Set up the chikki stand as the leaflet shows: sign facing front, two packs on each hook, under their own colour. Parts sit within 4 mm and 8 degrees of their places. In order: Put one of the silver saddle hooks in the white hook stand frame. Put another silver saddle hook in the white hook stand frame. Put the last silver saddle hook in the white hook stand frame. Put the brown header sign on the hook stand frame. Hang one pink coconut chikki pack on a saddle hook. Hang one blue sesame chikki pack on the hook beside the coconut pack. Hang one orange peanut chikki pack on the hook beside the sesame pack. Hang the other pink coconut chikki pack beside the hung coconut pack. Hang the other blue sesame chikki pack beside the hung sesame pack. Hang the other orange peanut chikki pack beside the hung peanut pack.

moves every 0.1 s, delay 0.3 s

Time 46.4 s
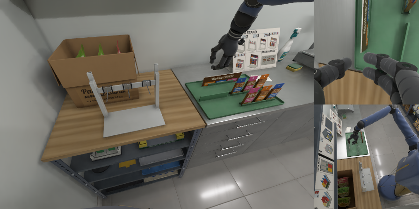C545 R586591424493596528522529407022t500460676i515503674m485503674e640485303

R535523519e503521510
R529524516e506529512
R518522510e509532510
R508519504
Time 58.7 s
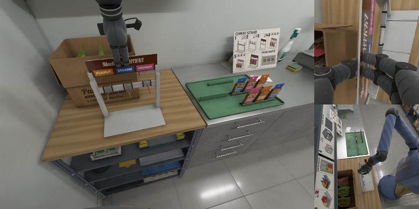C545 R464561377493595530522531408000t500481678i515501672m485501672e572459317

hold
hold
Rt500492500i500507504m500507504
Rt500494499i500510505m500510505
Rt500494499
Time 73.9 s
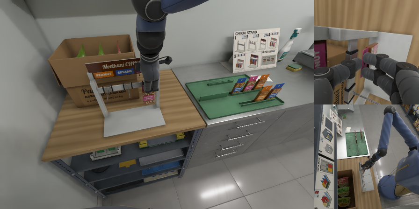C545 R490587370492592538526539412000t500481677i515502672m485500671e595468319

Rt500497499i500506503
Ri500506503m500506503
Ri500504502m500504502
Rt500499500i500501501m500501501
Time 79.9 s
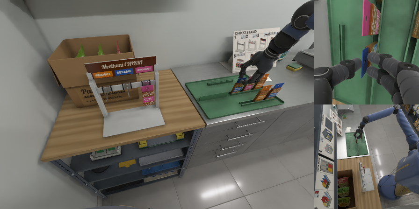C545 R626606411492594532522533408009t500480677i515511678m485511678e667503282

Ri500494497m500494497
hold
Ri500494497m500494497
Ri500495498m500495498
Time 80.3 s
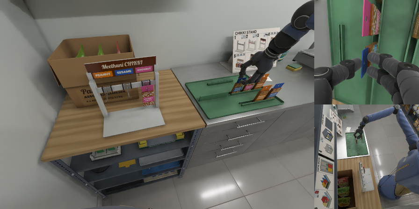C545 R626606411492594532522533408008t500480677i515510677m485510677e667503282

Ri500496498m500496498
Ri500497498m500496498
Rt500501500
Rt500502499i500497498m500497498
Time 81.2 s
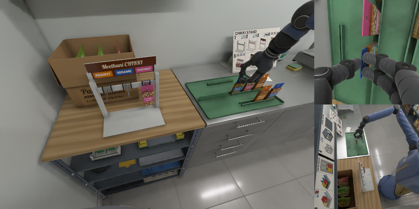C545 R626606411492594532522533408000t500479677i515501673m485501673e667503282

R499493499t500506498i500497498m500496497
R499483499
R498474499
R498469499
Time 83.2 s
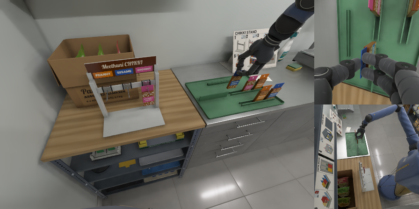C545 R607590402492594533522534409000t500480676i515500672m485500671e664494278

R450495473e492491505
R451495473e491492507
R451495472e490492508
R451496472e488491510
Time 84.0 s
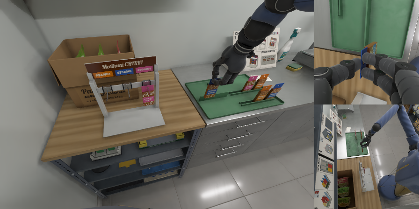C545 R566587379493594534522534409000t500480676i515500672m485500671e655484284

R451496473500499501500e477487515
R451497473
R451496474
R450496475500500500500
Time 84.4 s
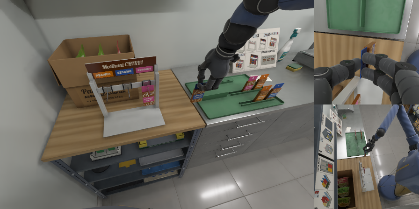C545 R546586368493594534522535409000t500480676i515500672m485500671e644477291

R449497476e463484519
R449497477e461484518
R449498477e459486519
R449498478e458489519
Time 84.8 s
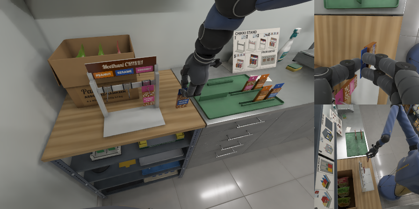C545 R525585357493594534522535409000t500480676i515500672m485500671e629470299

R448499480e455490519
R448499482e453491517
R449499484e453492515
R451499486
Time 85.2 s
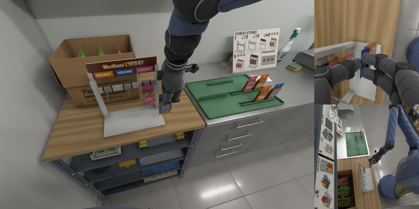C545 R504585348493594534522535409000t500480676i515500672m485500671e609463308

R455500489
R458501493
R467501499
R478500503501499500500e481500505
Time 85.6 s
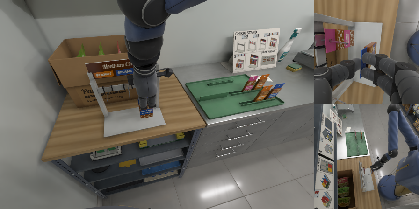C545 R484585343493594534522535409000t500480676i515500672m485500671e588459314

R489500503
hold
R499499500500500501500
hold
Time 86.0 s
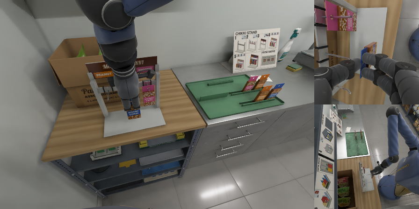C545 R474585343493594534523535409000t500480676i515500672m485500671e578459316

R499499501
R497499506501500501500
R496498511
R496498513501501501500
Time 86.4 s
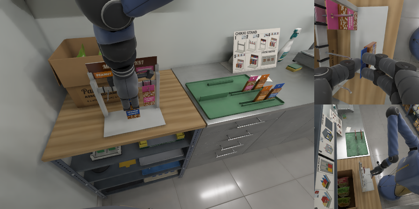C545 R474585344492594534523535409000t500480676i515500672m485500671e578460317

R496498510
R496500508
R496502507
R497503506
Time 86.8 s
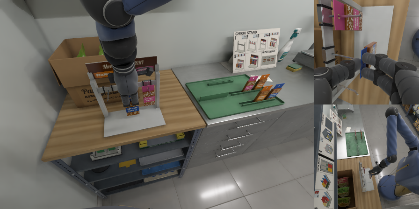C545 R473585348491593535522536409000t500480676i515500672m485500671e579461317

R497503506
R497502506
R497501507
R496500509
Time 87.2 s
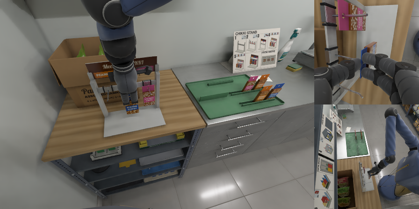C545 R472586351491593535522536409000t500480676i515500672m485500671e578462319

R495499512
R495499514501500500500e498502503
R494500516502500500500e497502503
R495500515e498504504
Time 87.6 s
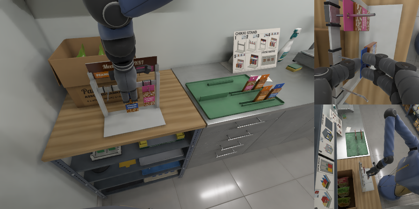C545 R471587355491593535522536409000t500480676i515500672m485500671e577464320

R495500513502500500500e499505504
R496499511e500504503
R497499507e500503502
R498499503e501502502
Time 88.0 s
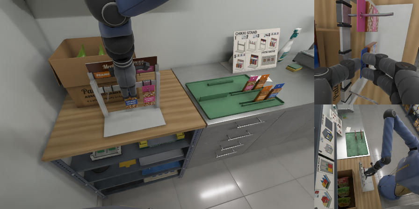C545 R469587363491592537522538410000t500480676i515500672m485500671e575465322

Re502501501
hold
hold
Rt500500501i500505503m500505503
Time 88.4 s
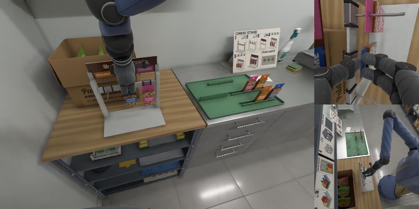C545 R468587365491592538522539410000t500480676i515500672m485500671e575465322

Ri500506503m500506503
R499499499500500500500i500506503m500506503
Ri500505502m500505502
Rt500500499i500502501m500502501
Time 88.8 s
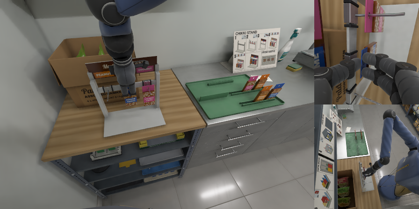C545 R468587365491592538522539410002t500480677i515504674m485504673e575465322

R498499500i500501501m500500501
Rt500499499
Ri500500501m500500501
Rm500501501
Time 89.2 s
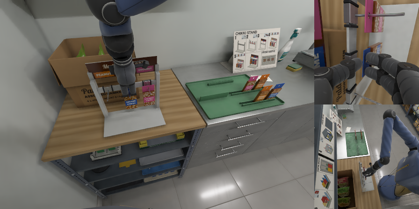C545 R468587365490592538522539410005t500481676i515508676m485507675e575465322

Rt500498501i500501501m500501501
Rt500498502i500501501m500501501
Rt500499502m500501501
hold
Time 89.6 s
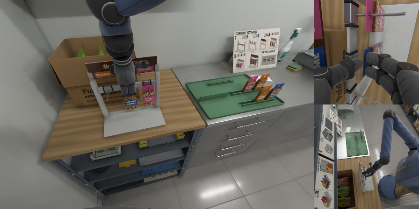C545 R468587365490592538522539410005t500480676i515508677m485508676e575465322

hold
R499493499t500499500
R500485499t500499499
R505478497t500498499
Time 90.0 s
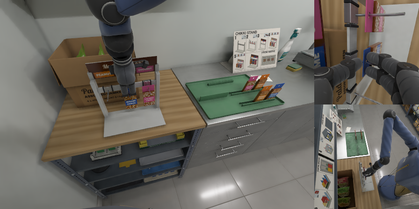C545 R468587365490592538522539410007t500480677i515509678m485509677e575465322

R512475494t500500499
R527476489499500500500i500501501m500501501e532488482
R540480485t500501500i500501500
R549485486i500501500
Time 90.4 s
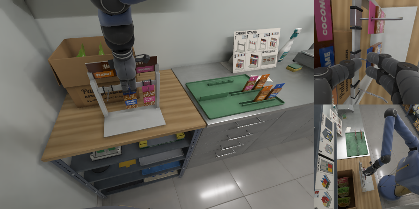C545 R470581364490592538522539410008t500479677i515509678m485509677e577463319

R553490491m500501500
R555496498499500499500e554505479
R554499504e551508480
R552501508e549512481
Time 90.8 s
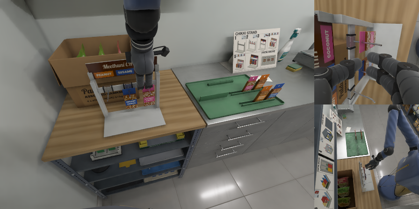C545 R491573359490592537521539410008t500480676i515510678m485510678e600459309

R553503510499500499500e549515481
R554504512e547517481
R553504512499501499500e545517481
R552505511e543518479
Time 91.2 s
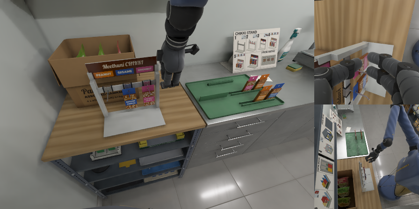C545 R515574362490593536522538410008t500480676i515510678m485511678e622463300

R552505511499500499500e541519478
R553505511e540520477
R553506511e537519476
R552506511e534520476
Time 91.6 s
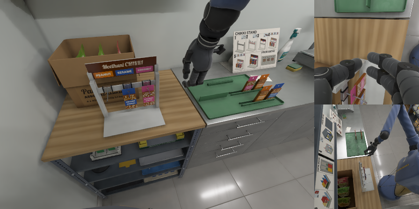C545 R538576367491593535522536409008t500480676i515510678m485511678e640471290

R552506511500501499500e532520477
R552505511499501499500e530520477
R552506511e528519477
R553506511e526519477
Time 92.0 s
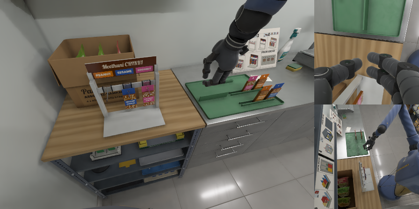C545 R561579372491593534522536409008t500480676i515510678m485511678e654479280

R553506511e524519478
R553506510e521518479
R551506510500500499500e519517481
R552506511e517517483
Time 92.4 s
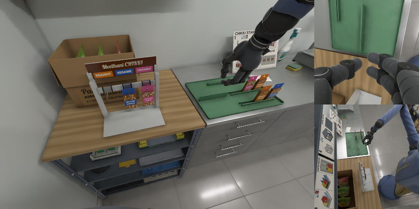C545 R584582377491594533522535409008t500480676i515510678m485511678e665487270

R552506511500501499500e515516485
R551506511500501499500e513515487
R550507510e511514489
R550508510500500499500e510515491
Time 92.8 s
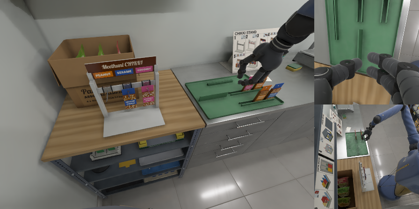C545 R607586382491594533522534408008t500480676i515510678m485511678e672493262

R549508510e508513493
R548510510500501499500
R546510510500501499500
R543513509
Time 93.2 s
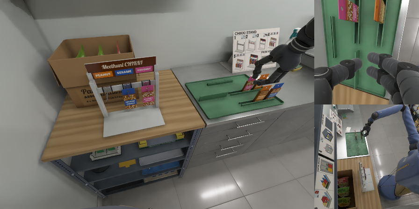C545 R629590386491594532522533408008t500480676i515510678m485511678e676498258

R538515507500500499500
R525516504e503509502
R512514502
R502508500
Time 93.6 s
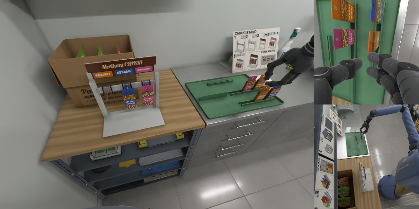C545 R648596390492595531522532408008t500480676i515510678m485511678e678503257

R499502499
hold
hold
R498505502
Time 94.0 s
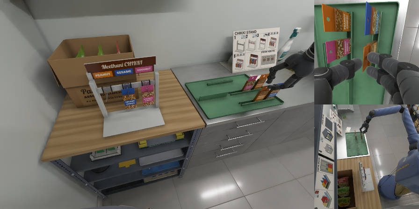C545 R652600391492595531522532408008t500480676i515510678m485511678e679505257

R498511504501500500500
R498512503
R499509500
R498504498
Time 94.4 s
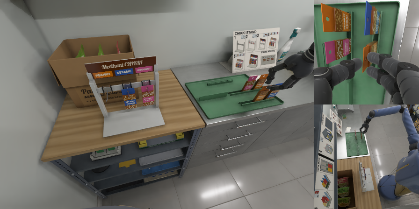C545 R652603392492595532522533408008t500480676i515510678m485511678e679506259

hold
hold
hold
Ri500494497m500494497
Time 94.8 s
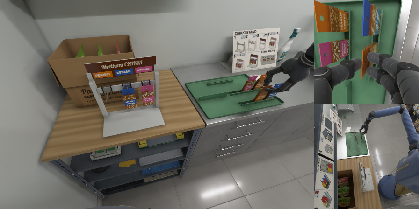C545 R652606392492594532522533408008t500480676i515510678m485511678e679508258

hold
Ri500494497m500494497
R499498499i500495497m500495497
Rm500496498
Ri500497498m500496498
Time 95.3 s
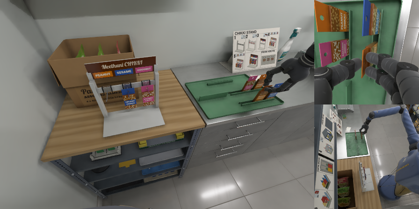C545 R652606392492594532522533408004t500480676i515505675m485506675e679508258

Ri500496497m500496497
Rt500501500i500495497m500495497
Rt500502500i500494497m500495497
Rt500504500i500494497m500495497
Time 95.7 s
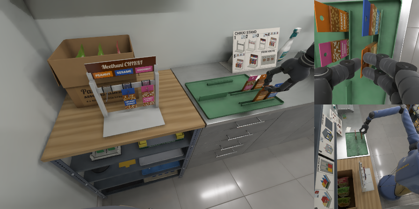C545 R652606392492594532522533408000t500479677i515502673m485502673e680508258

Rt500505499
Rt500507498i500497498
R499497499t500506498
R499489499
R498479500
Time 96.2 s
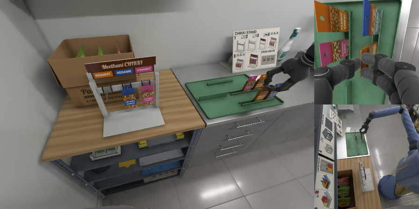C545 R652606392492594532522533408000t500479678i515499671m485499671e680508258

R498471500
R498468499e495487499
R499473499
R498481500
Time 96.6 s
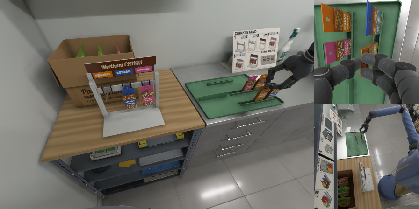C545 R652601392492594532522533408000t500479677i515499671m485499671e679506258

R499490500
hold
hold
hold
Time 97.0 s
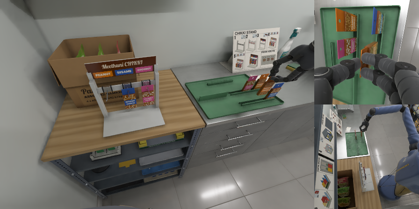C545 R652591392492594532522533408000t500479677i515499671m485499671e678501257

R486497495
R473497491
R461496486
R453495484e499496499
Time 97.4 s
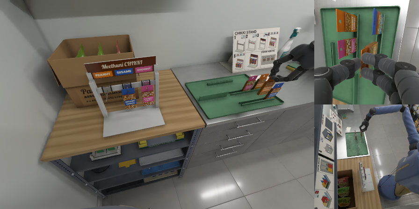C545 R650591391492594532522533408000t500479677i515499671m485499671e677501257

R449495483501499500500e498494500
R447496482e497495502
R447496481e496496505
R447496481e495494506
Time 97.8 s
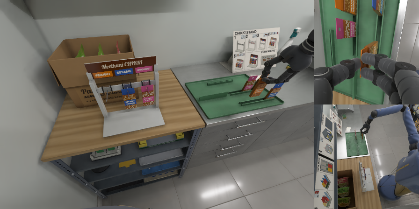C545 R632590386493594533522534409000t500479677i515499671m485499671e677499256

R447495482500500501500e494493508
R447496481e493493509
R448495482e492492511
R447496482500499501500e490491514
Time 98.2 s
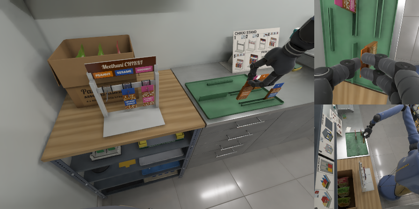C545 R610589378493594534522535409000t500479677i515499671m485499671e674495259

R447496482e488490516
R448497482e486489518
R447496483500500500500e484488520
R447496484501500500500e481487522
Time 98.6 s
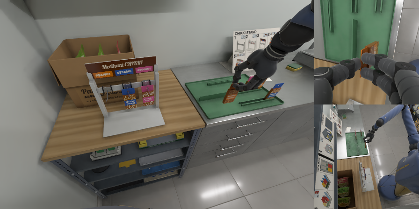C545 R588588371492594534522535409000t500479677i515499671m485499671e669490265

R447497484e479487523
R447498484e476485524
R446498484500499501500e474486525
R447497485e472487526
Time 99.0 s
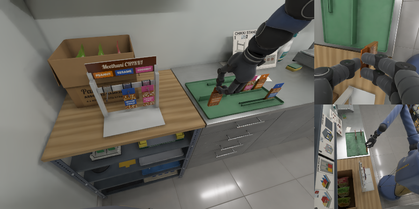C545 R566587364493593535522536409000t500479677i515499671m485499671e659482276

R446498484e468486527
R446498484e465485527
R446498484e462486527
R447497485501500501500e461486525
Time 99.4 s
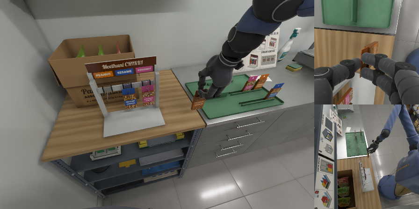C545 R543586358492593536522537410000t500479677i515499671m485499671e645474288

R447498485e458487524
R447498485e456487523
R447498485500499500500e454489522
R447498486e453490520
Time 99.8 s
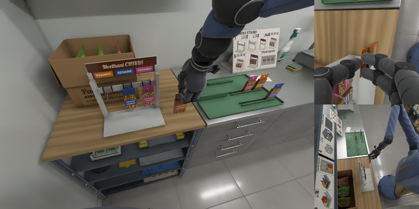C545 R521586351492593537522538410000t500479677i515499671m485499671e626466299

R449499486e453491518
R450498487501500501500e454491515
R451498487e454493514
R452499487e454494512
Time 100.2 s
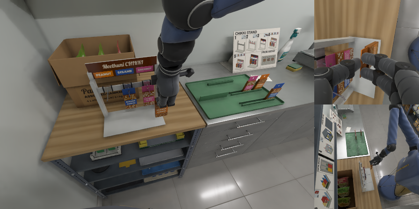C545 R499586346492593537523537410000t500479677i515499671m485499671e603460308

R453499489e456496510
R454499490e457497508
R456499490501499500500
R457498491
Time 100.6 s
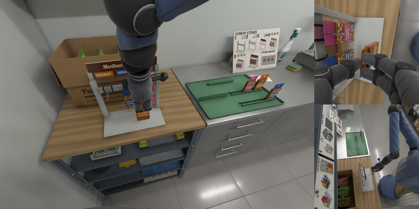C545 R479586341491592537522538410000t500479677i515499671m485499671e582457313

R458499493
R461500495
R469501499e474502503
R478500502
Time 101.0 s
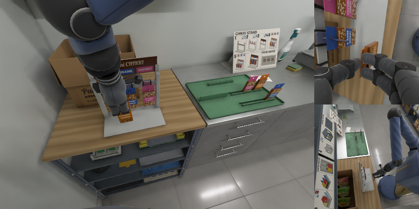C545 R461585338491592538523539411000t500479677i515499671m485499671e563455315

R489499502
R497499500501500501500
hold
hold
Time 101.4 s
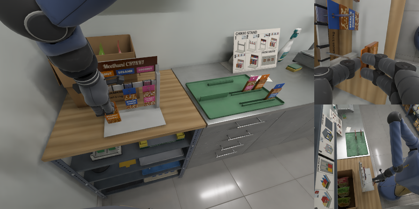C545 R451586338491592538523539411000t500479677i515499671m485499671e554456316

hold
hold
hold
hold
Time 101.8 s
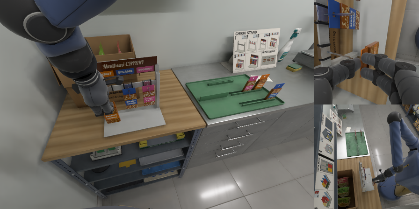C545 R451586338491592538523540411000t500479677i515499671m485499671e554456316

hold
R498499505501500501500
R497498510502500502500
R497498512
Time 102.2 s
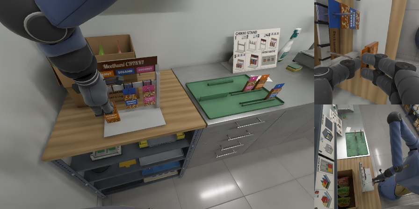C545 R451586338491592538523540411000t500479677i515499671m485499671e554456316

R497499510
R497500507
R497501506
R497502506
